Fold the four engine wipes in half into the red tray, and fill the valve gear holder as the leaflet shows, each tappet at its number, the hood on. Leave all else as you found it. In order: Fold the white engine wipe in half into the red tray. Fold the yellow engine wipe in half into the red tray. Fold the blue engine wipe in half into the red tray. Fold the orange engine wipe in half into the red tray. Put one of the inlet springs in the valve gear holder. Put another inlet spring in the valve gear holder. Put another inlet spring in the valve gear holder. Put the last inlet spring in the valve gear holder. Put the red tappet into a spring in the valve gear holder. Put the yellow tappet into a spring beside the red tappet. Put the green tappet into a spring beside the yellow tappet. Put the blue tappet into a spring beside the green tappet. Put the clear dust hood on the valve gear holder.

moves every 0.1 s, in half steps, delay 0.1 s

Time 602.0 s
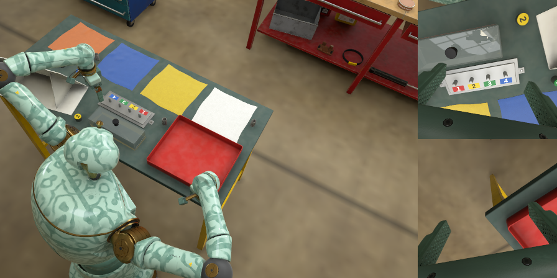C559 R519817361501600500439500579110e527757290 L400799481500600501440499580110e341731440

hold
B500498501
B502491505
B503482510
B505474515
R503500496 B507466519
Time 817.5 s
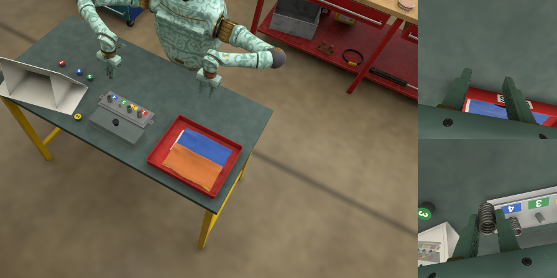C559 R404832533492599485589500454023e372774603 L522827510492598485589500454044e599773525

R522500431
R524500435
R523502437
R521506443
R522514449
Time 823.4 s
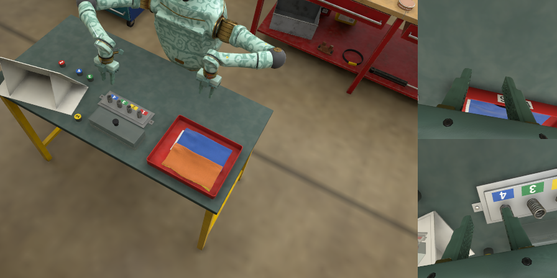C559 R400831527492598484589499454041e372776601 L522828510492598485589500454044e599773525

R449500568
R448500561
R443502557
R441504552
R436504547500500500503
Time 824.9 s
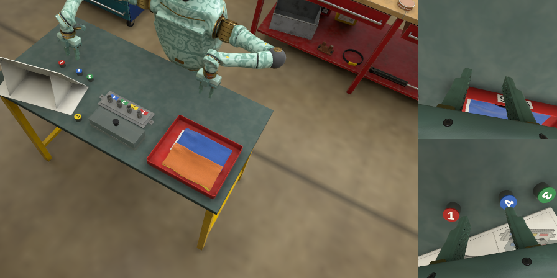C559 R348836566493598484589499454050e363786647 L522827510492598485589500454044e599773525

R443514519e500498500
R452512515501500502503
R465508511
R477506507
R488502504
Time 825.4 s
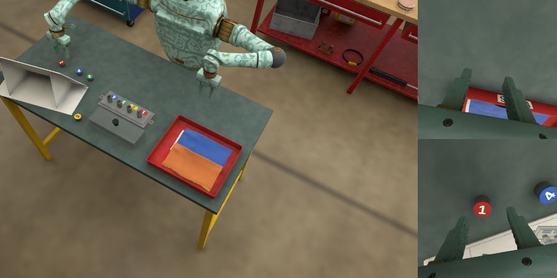C559 R333839571492599485589500455053e363786647 L522827510492598485589500454044e599773525

hold
R501500502
hold
R500500500
R499508498
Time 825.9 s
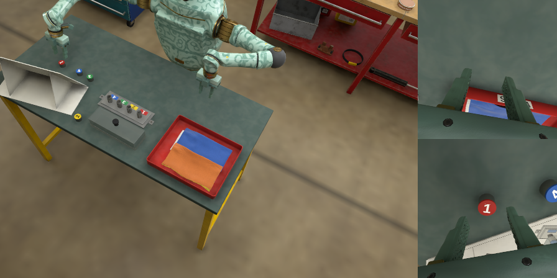C559 R332840572492599485589500454053e363787647 L522827510492598485589500454044e599773525

R498516496500500500497
R495524494
R495528494
R497530495
R497530495
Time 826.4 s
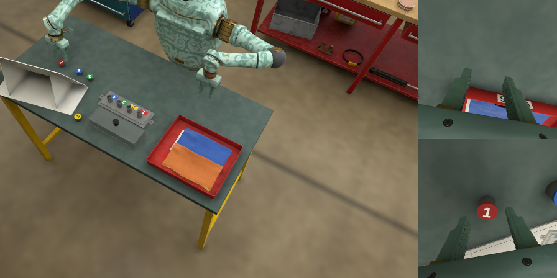C559 R331846570492599485589500454050e363788645 L522827510492598485589500454044e599773525

R497532495
R497530495
R498526496
R499520498
R500510500
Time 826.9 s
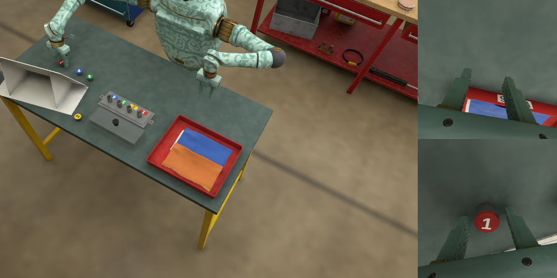C559 R330854569492599485589500454050e363790643 L522827510492598485589500454044e599773525

hold
hold
R500500500500500500494
hold
R501498502500500500494
R501498502
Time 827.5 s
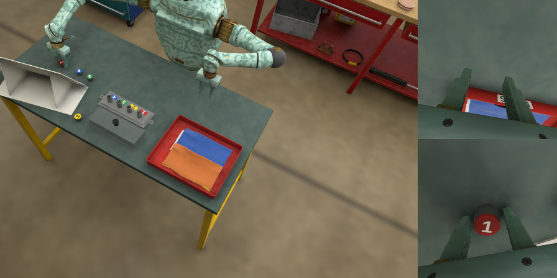C559 R330855568492599485589500454044e363791642 L522827510492598485589500454044e599773525

R500498500498500501494
hold
R501500502500500500494
hold
hold
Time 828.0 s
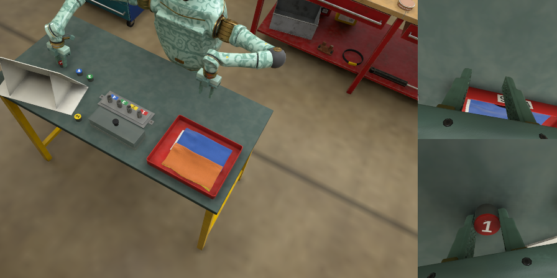C559 R330855568492598484589500454031e363791643 L522827510492598485589500454044e599773525

hold
R500500500500500500494
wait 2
R500490500
R500478500
R503466501
R503460501
R502458499
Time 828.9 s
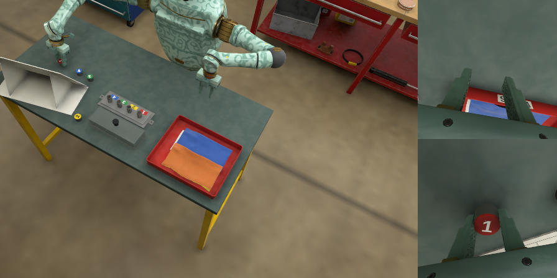C559 R330851568492598484589500454031e363790643 L522827510492598485589500454044e599773525

R504456498
R514460493
R527460487
R542462477e499482489
R556466470e499480485
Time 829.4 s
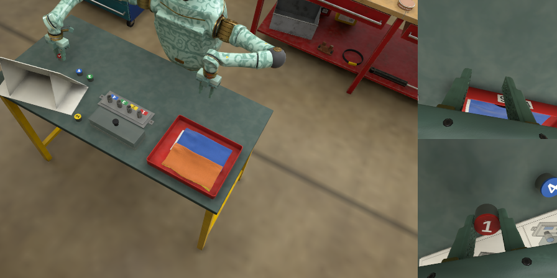C559 R333840567492598484589500454031e363787643 L522827510492598485589500454044e599773525

R569468464
R576474460
R577480457
R576484456
R571490458
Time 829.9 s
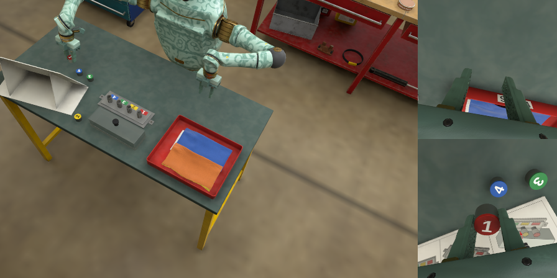C559 R352832557491598485589501454031e363783637 L522827510492598485589500454044e599773525

R565496461
R562498463499500498500
R564498462
R564500462e508486454
R566500463e511484450
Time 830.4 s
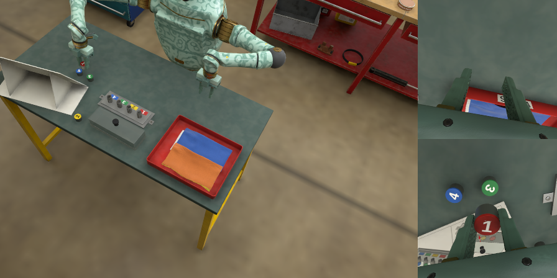C559 R370831546492598485589500454031e364780626 L522827510492598485589500454044e599773525

R566498463e513488449
R566498463e516484447
R567498460e518488446
R567498460e523488442
R565500461e525488443
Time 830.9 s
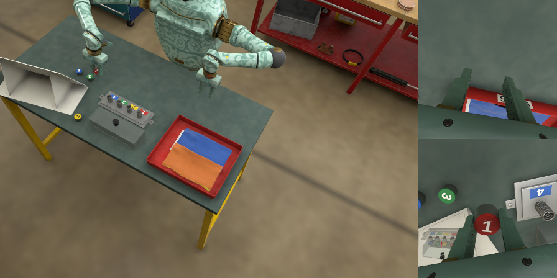C559 R388831535492598484589500454031e368776612 L522827510492598485589500454044e599773525

R565500461e526494445
R567500460e530496443
R565498459
R564498457
R564500457
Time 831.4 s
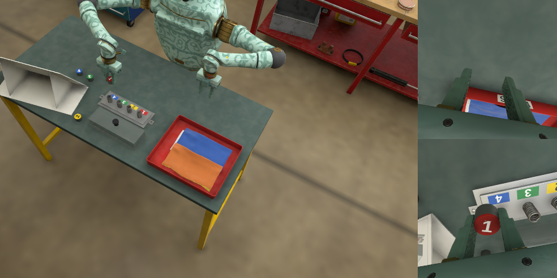C559 R406831524492599485589500454031e376774596 L522828510492598485589500454044e599773525

R561500456
R560500455
R558500456
R556500455
R553500454
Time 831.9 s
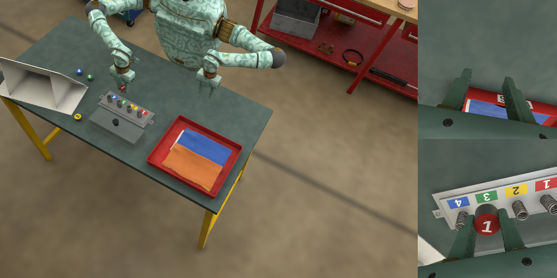C559 R423832511492599485589500454031e389773581 L522827510492598485589500454044e599773525

R550500453
R546500453
R542500455
R535504458
R527510460
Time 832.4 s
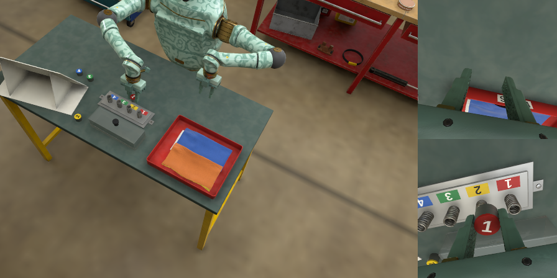C559 R437832499492599485589500454031e404775569 L522828510492598485589500454044e599773525

R520514463
R513518471
R509516478
R505510484
R503504492
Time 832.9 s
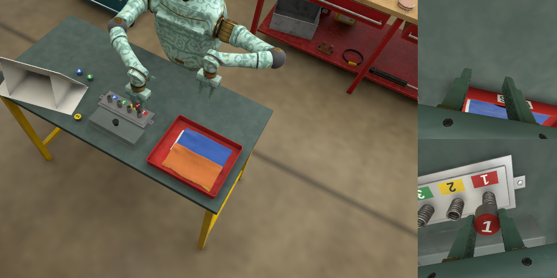C559 R442836489492599485589500454031e416780563 L522828510492598485589500454044e599773525

hold
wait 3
R500498500
hold
hold
R498504501
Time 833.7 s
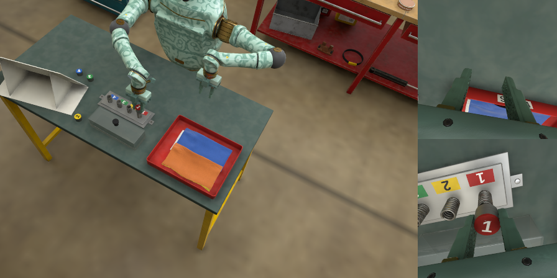C559 R443837488492598484589500454031e418781563 L522828510492598485589500454044e599773525

R497512499
R497514499
R498512501
R499510503
R501508502
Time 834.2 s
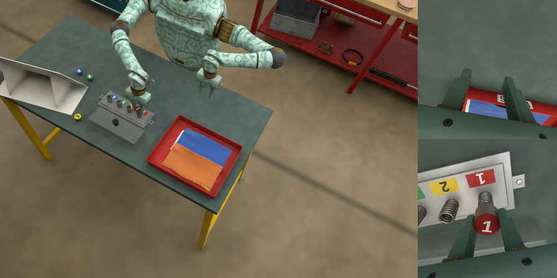C559 R442840488492598485589500454031e417783563 L522828510492598485589500454044e599773525

R501506502
R501506502
R500506500
R500506500
R501504502
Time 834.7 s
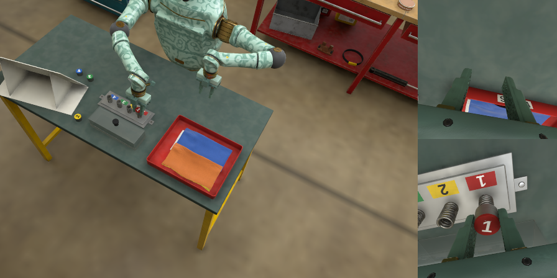C559 R442842488492598484589500454031e417784563 L522827510492598485589500454044e599773525

hold
hold
R500502500
R500508500
R501510502
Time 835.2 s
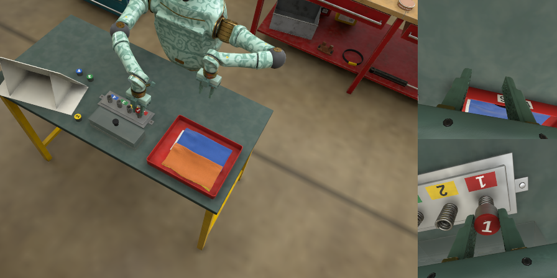C559 R442844488492599485589500454031e417784563 L522827510492598485589500454044e599773525

R501510502
R501508502
R500508500
R500506500
R501506502
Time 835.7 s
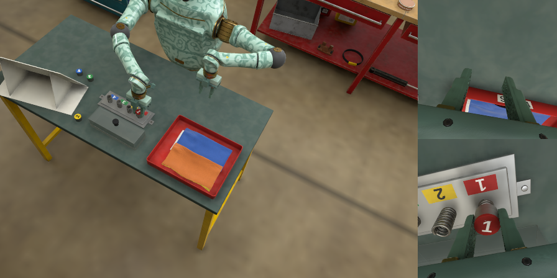C559 R442846488492598484589500454031e417786562 L522827510492598485589500454044e599773525

hold
hold
R501502502
R501500502500500500512
R501498502
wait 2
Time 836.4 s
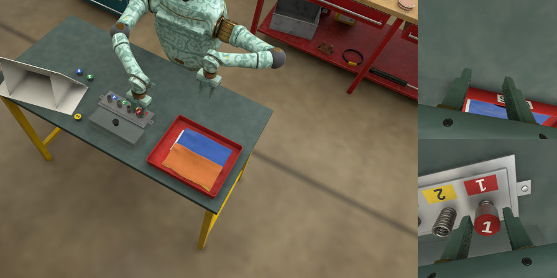C559 R442846488492598484589500454043e417786562 L522828510492598485589500454044e599773525

hold
R500494500
R500488500
R500482500
R501476502
R501470502
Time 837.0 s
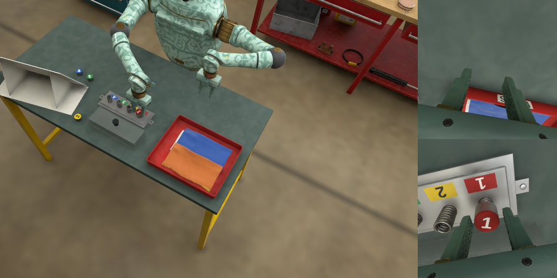C559 R442844488492598484589500454043e417785562 L522827510492598485589500454044e599773525

R498466501
R498478501
hold
hold
hold
hold
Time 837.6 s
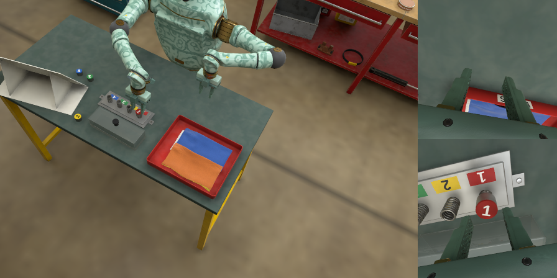C559 R442838488492598484589500454043e417782563 L522827510492598485589500454044e599773525

hold
R503500501
hold
R501498502
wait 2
R500490500
R500480500
R499476503498502501500
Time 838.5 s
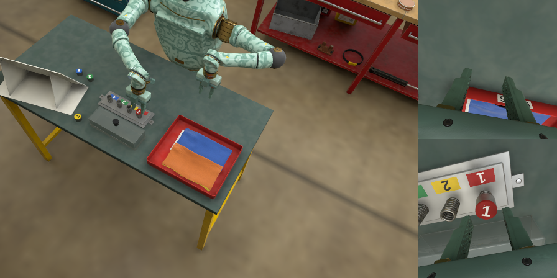C559 R442837488492598484589500454043e417782563 L522828510492598485589500454044e599773525

R493476504496504502500
R476480510495504503500
R461484517494506505503e459476520
R444486521494508505500
R432486525491508504500
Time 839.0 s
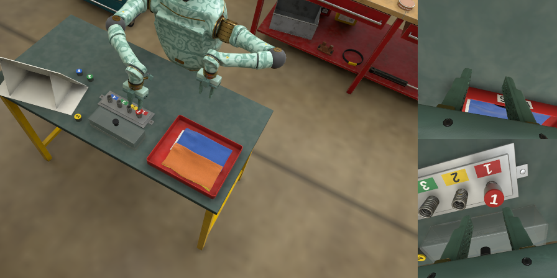C559 R437832490489598481587500451046e412777565 L522828510492598485589500454044e599773525

R427490525491506504500
R428494522494506505500
R434496515494508505500
R437498509494508505500
R437500504494506505500
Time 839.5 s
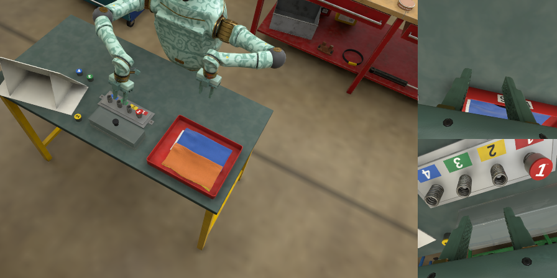C559 R418830495483595474584500445046e397774574 L522828510492598485589500454044e599773525

R436500501494506505500
R437500498494506505500
R433500495494506505500
R434500493494506505500
R439500490493504504500
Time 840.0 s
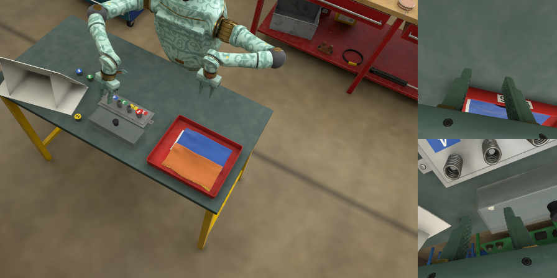C559 R401830495477593470580500440046e389776579 L522827510492598485589500454044e599773525

R442502486493504504500
R444504485494506505500
R450510485
R456516484
R460528482
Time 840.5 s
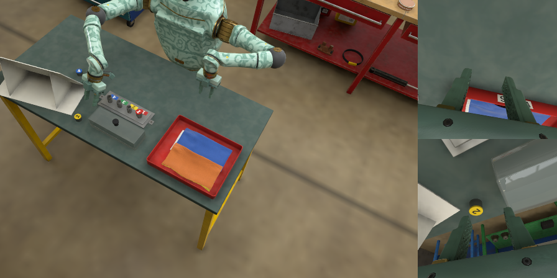C559 R385831491473590466577500437046e388780580 L522827510492598485589500454044e599773525

R462536481
R468540485
R473536486
R481526489
R489520492
